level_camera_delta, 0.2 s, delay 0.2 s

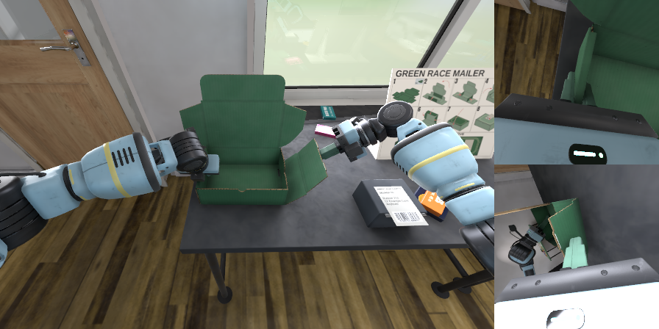R 205 407 422, -78 62 0, 62 78 0, 0. L -135 482 430, -1 88 48, 100 1 -1, 9. Base. Head 0 46. Camera 507, 0 72 70, 100 0 0

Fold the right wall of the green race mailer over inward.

R438476484500499497501 L500501500501498502495 E500500
